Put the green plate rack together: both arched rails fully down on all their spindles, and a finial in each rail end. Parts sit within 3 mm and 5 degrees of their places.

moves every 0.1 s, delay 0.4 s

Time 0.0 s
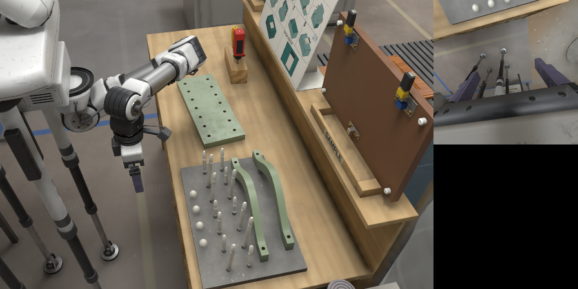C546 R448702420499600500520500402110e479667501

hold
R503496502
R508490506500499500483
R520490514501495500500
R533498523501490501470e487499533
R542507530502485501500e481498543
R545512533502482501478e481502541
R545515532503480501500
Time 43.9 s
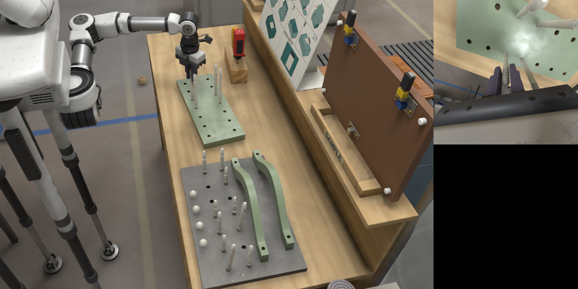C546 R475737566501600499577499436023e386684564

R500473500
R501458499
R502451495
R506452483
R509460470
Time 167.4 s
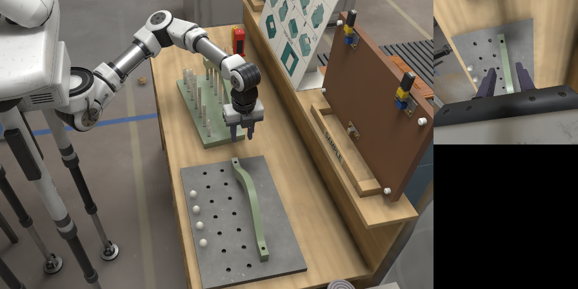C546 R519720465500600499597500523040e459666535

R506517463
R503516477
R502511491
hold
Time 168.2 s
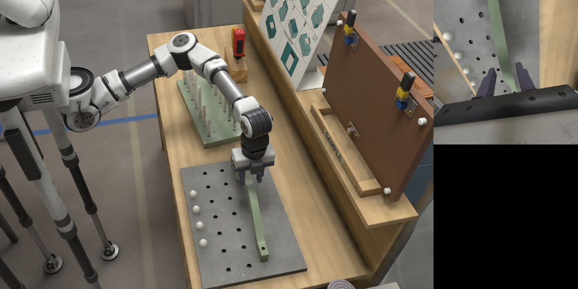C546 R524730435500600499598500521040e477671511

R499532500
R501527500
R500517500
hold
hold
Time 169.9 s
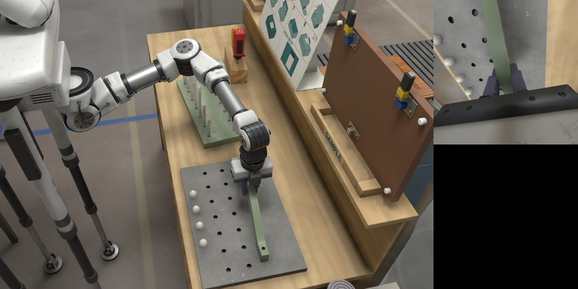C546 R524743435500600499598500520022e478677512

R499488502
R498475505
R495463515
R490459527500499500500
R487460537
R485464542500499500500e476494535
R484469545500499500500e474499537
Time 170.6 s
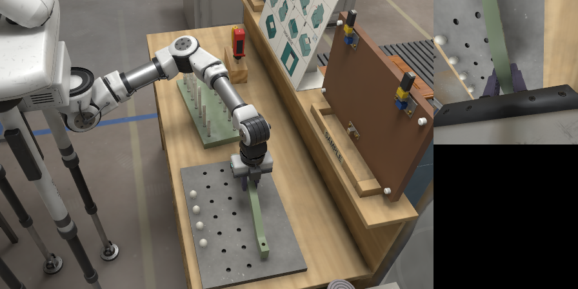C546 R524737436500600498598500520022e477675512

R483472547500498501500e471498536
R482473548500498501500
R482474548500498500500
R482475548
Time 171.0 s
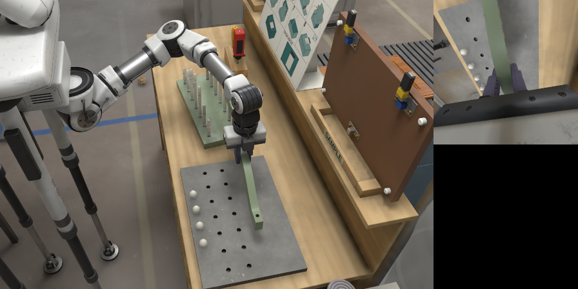C546 R517720453501600498598500521022e466669527

R482475548500498500500
R482475549
R483476549501498501500
R482477549
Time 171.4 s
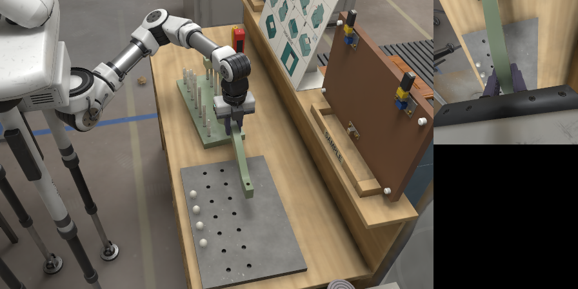C546 R510710472501600498597500523022e452666541

R482478549500498500500e460493517
R481479550e459494516
R481480551500498500500
R481483551
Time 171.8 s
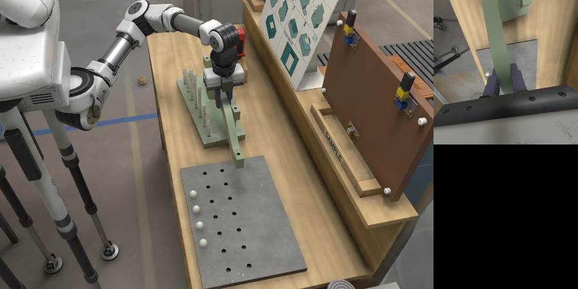C546 R503702489500600499597500525022e441664548

R481486552
R481489552501498500500
R480492553e465501507
R480499552500498500500e464500505
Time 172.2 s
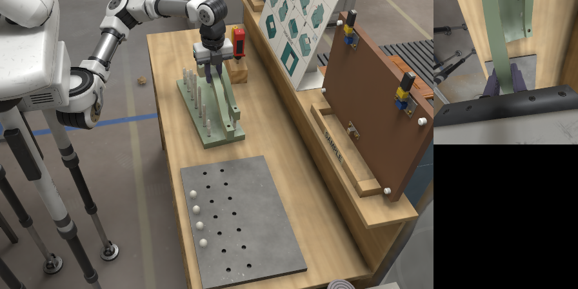C546 R496693509501600498596500527022e425663555

R480506552e461496502
R482519548500498500500e466503503
R484530542e472513506
R488542530
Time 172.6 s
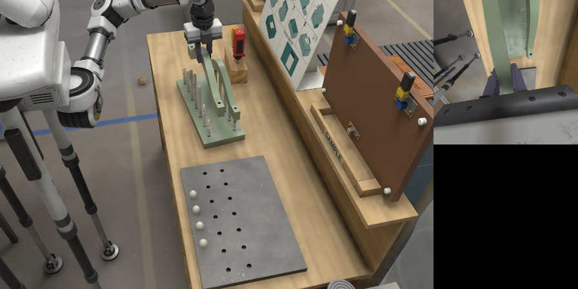C546 R488690530501600499596499529022e411665559

R492547520
R496543509e488513503
R498532503e491499499
R499517500e495494498
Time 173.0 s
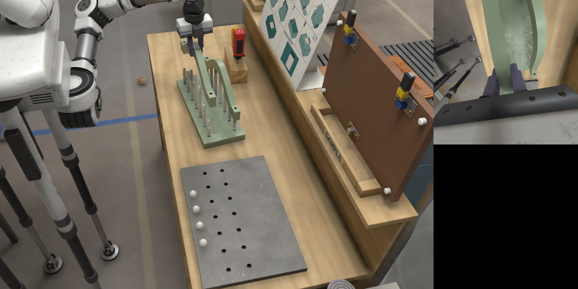C546 R481699549501600499595499531022e397667561

hold
hold
R500499500
hold
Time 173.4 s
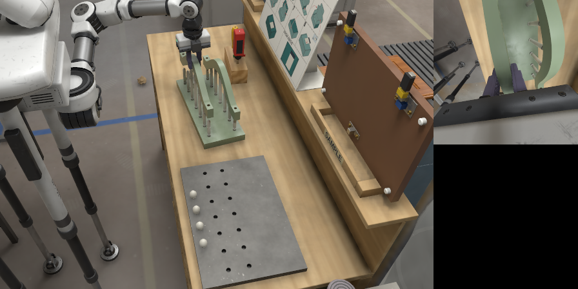C546 R479714552501600499595499531022e391673562

R500503500
R500510500
R500515500
R500514500
R500512500
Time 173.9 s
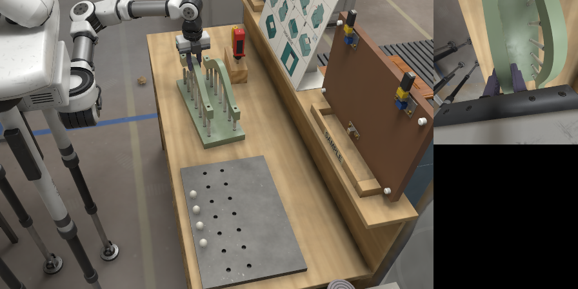C546 R479715553501600499595499531022e391672562

R500512500
R500513500
R500517500
R500519500500500501500
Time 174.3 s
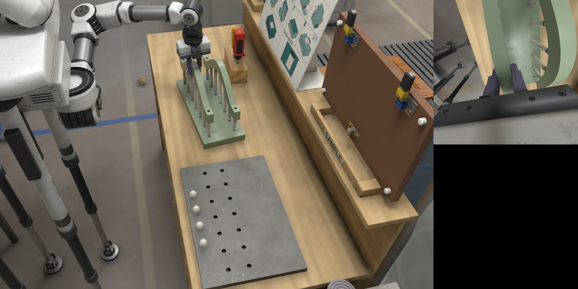C546 R479721553501600499595499531022e391675563

R500516500
R500510500
R500507500
R500505500
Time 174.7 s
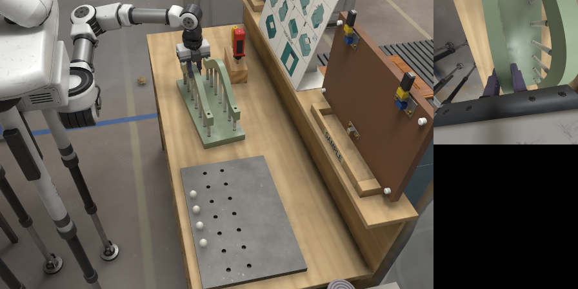C546 R479724553502600499595498531022e390676563

hold
hold
R500506500500500501518
hold
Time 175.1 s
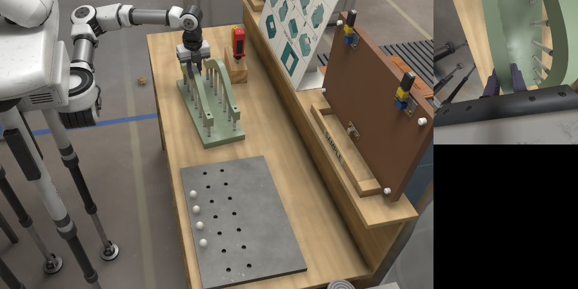C546 R479724553502600499595499531022e390676563

hold
hold
hold
hold
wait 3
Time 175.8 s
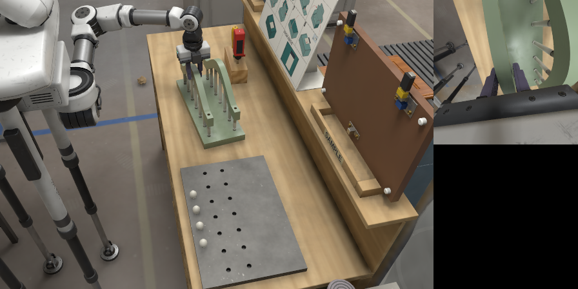C546 R479726553501600499595499531040e391677564

R500487500
R500474500
R500464499
R500464494
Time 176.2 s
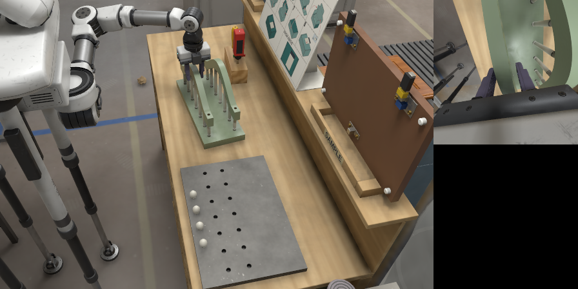C546 R479726553501600499595499531040e391677564

R501473481
R501487465
R501501453500501500500
R501510447
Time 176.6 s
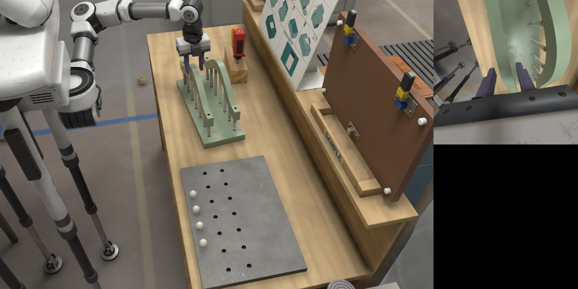C546 R479715552501600499595499531040e391673563

R501515446499502500500
R500518446499502500500
R500519447500502500500e521495498
R501520447500502500500e525493496
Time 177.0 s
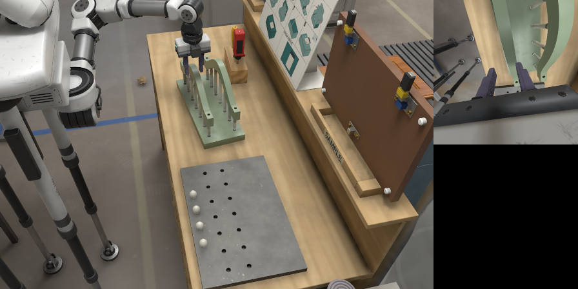C546 R480711538501600500595499530040e393668561

R501521447499502500500e532505499
R501522447499502500500e539516501
R501522447499502500500e542513498
R501523448500502500500
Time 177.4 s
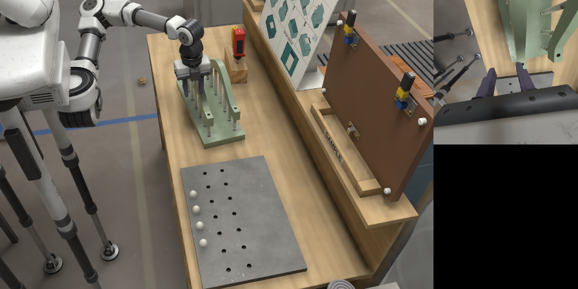C546 R480719514500600500596500528040e403666560

R500523448500502500500
R500523448500502500500
R500523448499502500500
R501524449499503499500
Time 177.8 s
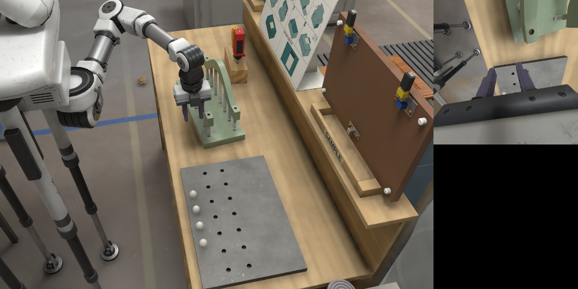C546 R480729492500600500597500525040e420669559

R500525449
R500526449500502500500
R500527451
R500527454
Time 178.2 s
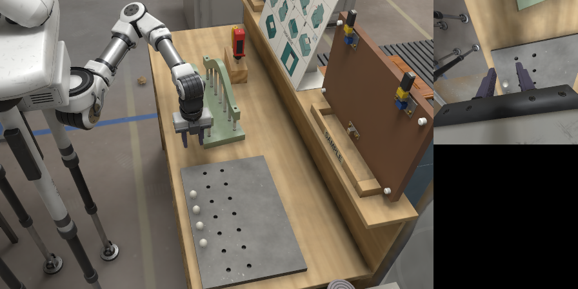C546 R480737474499600500597501523040e435669553

R500526466499501500500
R500523480
R500514492
hold
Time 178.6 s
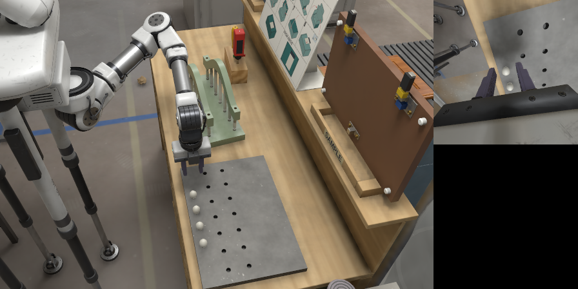C546 R481748454499600500598501521040e455670540

hold
hold
hold
R500509500
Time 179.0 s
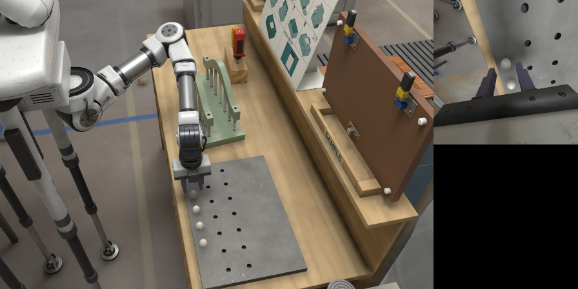C546 R481755447499600499598501520040e465675532

R500518500
R500523500
R501520500
R500513500
hold
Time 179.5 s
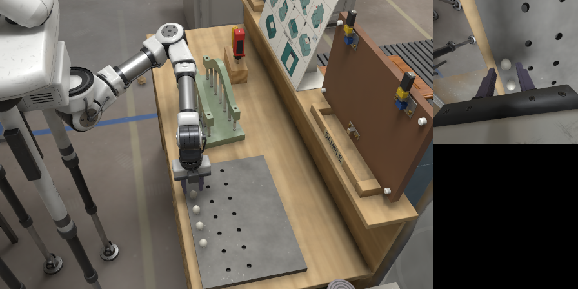C546 R481757447499600499598501520040e465675532

hold
R500500500500500499460
hold
R500500500500500500500
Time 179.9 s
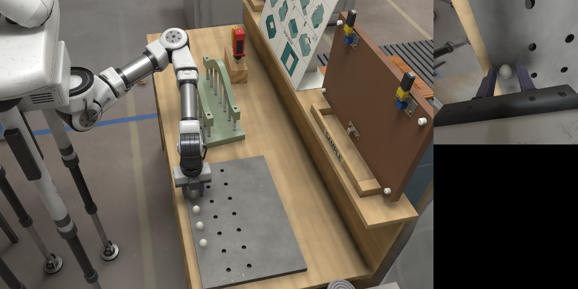C546 R481764447499600499598501520040e467679531

hold
hold
hold
hold
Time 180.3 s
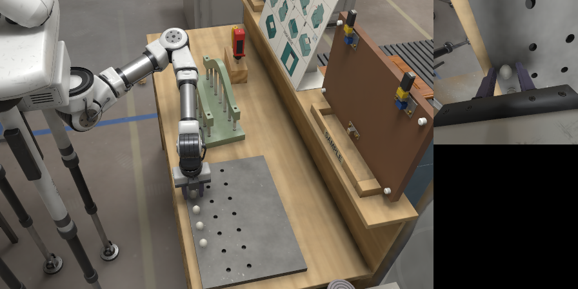C546 R481764447500600499598500520040e467679531

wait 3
R500487500
R501472502
R501458511
R502453522500499500500
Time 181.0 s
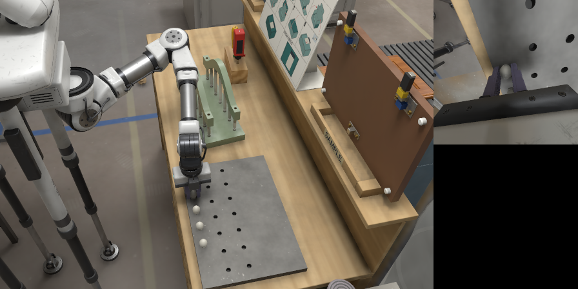C546 R481764447500600499598501520021e467679531

R503454534
R503459542
R503465547500499501500
R503468550
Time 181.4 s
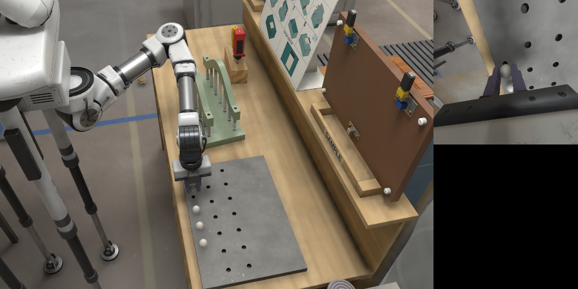C546 R481755448500600499598500520021e463674534

R503472553501498500500
R503475555e453503525
R504477555
R504478555500499500500
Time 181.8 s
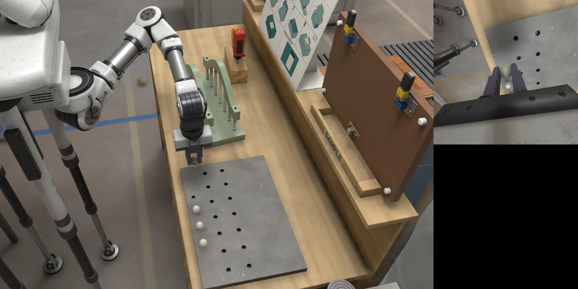C546 R482738464500600499598500521021e446667546

R504479556500498500500
R503479556
R503479556501499501500
R504479556501499500500
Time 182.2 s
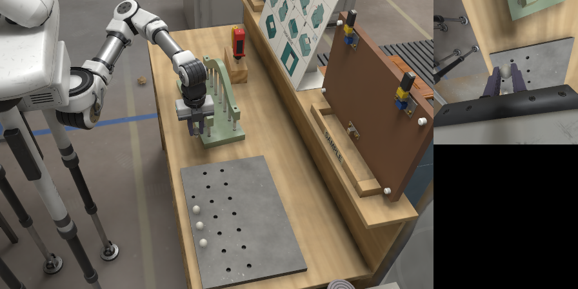C546 R483727485501600499597500523021e427668556

R504480556501498500500
R503481556
R503482556
R504482556500499500500
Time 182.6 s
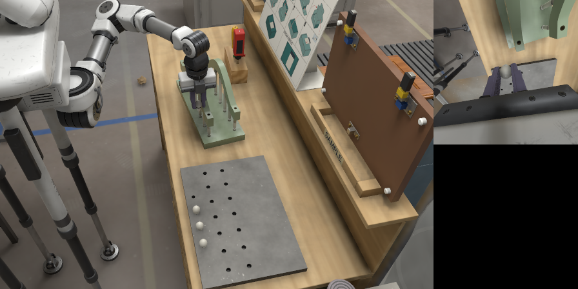C546 R484717510500600499597500524021e409670561

R504484557500498500500
R503485557501498500500
R503488558501498500500
R504489558
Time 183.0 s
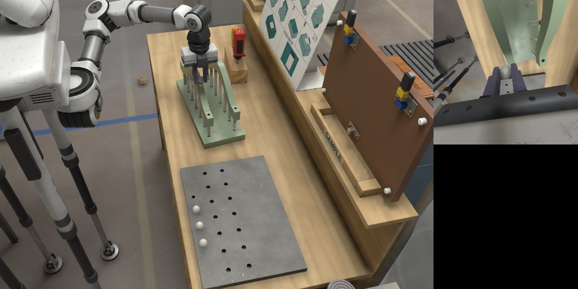C546 R486709533501600499597499526021e402671562

R504493558501499500500
R504496558501499500500e505490496
R503501559501498500500e508490496
R503506558e511497498
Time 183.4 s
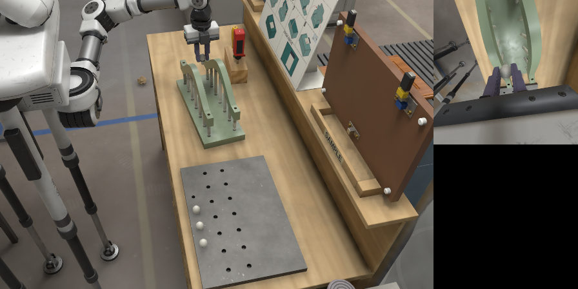C546 R487703553501600499596499528021e401671562

R504518554
R504530549501499500500
R503542538
R503548527
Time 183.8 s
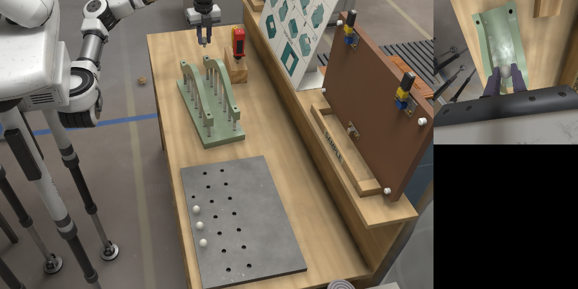C546 R488701577501600499595499530021e403669561

R502545515
R501536506
R501520501
R501508500
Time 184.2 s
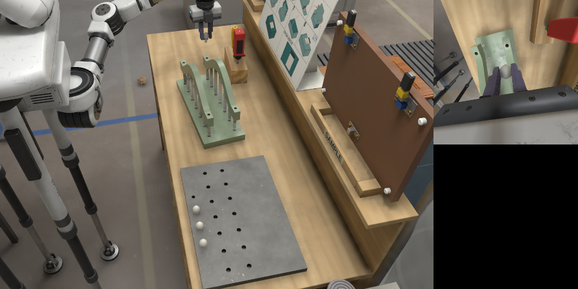C546 R489714598502600499595499531021e409677563

hold
R500500499
hold
R500503500
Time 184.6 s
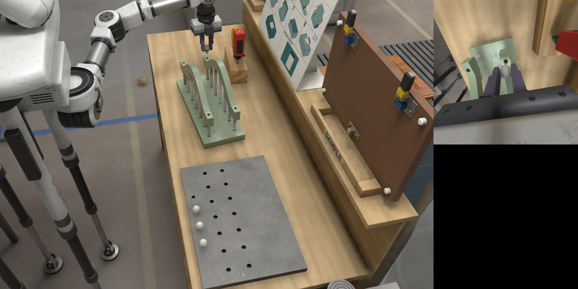C546 R490726601502600500595498531021e408682564

R500509500500500499500
R500514500
R499514500500500499500
R500513500
R500513500
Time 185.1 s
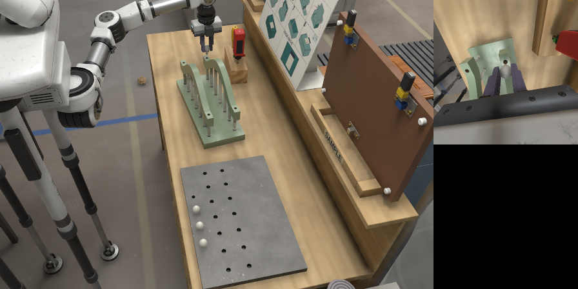C546 R490727601502600500595498531021e408682564

R500510500
R500505500
hold
hold
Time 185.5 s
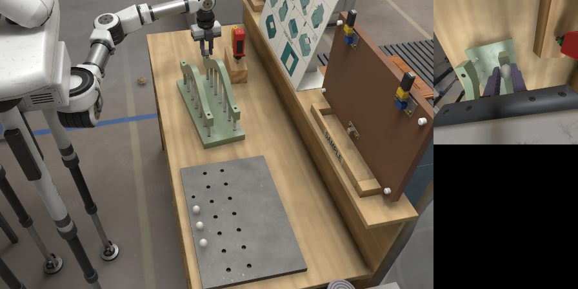C546 R490732601503600500595497532021e407685565

hold
R501501499
hold
hold
R500501499500500500519
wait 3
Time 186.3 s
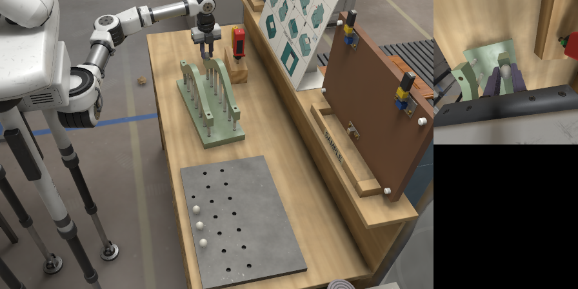C546 R490734601503600500595497532021e407686565

hold
hold
hold
hold
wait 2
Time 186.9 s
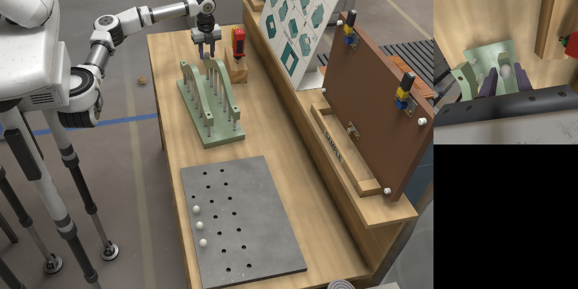C546 R490735600503600500595497532040e406686565

R500487500
R500473500
R500457496
R499451490
R499450479
R498457467
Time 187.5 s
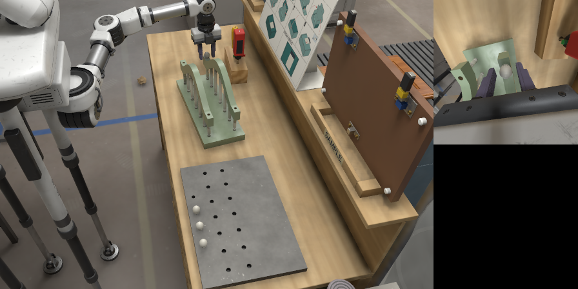C546 R490732600503600500595497532040e407683565

R498469455500501500500
R498481448
R498491444
R498498443499501500500
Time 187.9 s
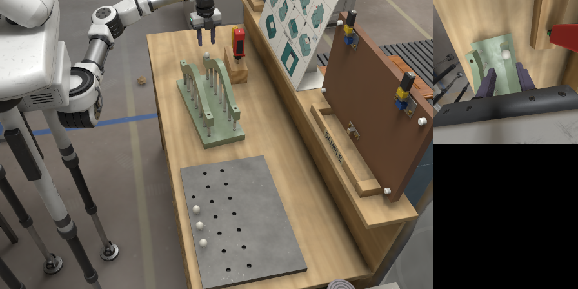C546 R490715596503600500595497531040e407676563

R498503442499502500500
R498507442
R498509443
R498512443499501500500
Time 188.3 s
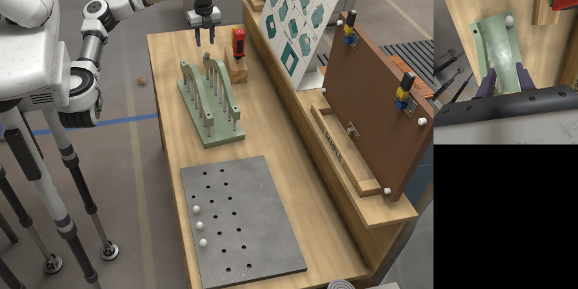C546 R489706573503600500595497530040e401669562

R498514443500502500500
R499515443
R499516444499501501500
R499517445499501500500
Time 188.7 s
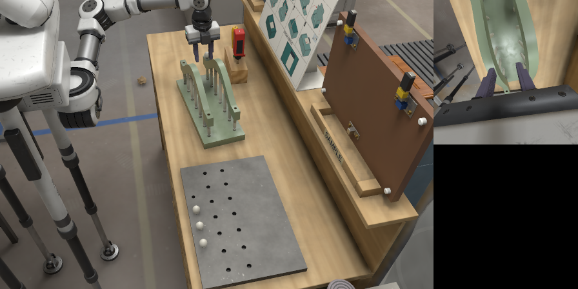C546 R488708553503600500596498529040e399669561

R498518445499502500500
R498518445
R498518445
R498519445499501501500e534504495
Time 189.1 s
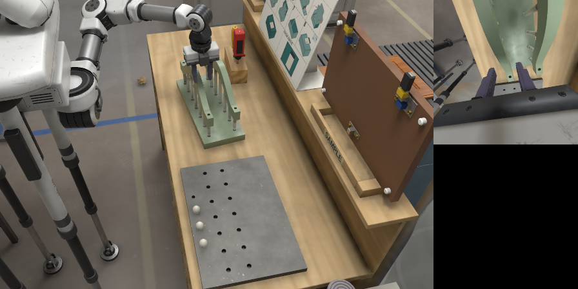C546 R487714530502600500596498527040e403668561

R498520445499502500500e539512495
R499520445500502500500e543511492
R498520445e544503486
R498519445500501500500e544498482
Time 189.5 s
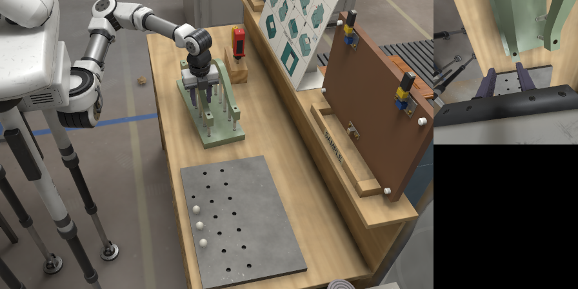C546 R486722506501600500597499526040e416668559

R498519445499502500500e545498478
R498520446
R498521446
R498521445499501500500
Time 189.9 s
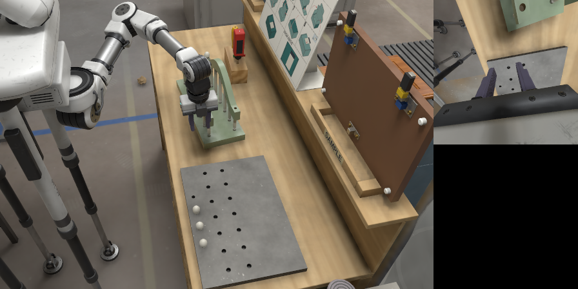C546 R486730486501600500597499524040e429670556

R498522446499502500500
R498523447
R498524448500501500500
R497524451
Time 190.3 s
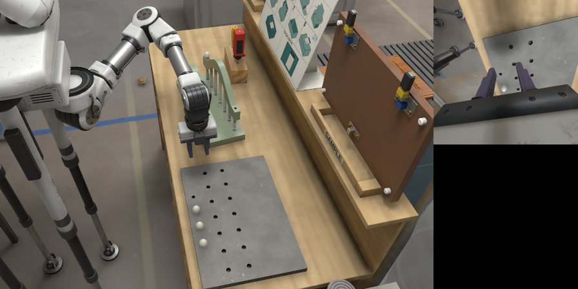C546 R485739462500600500598500522040e453670542

R498523463
R499520477
R500512490
hold
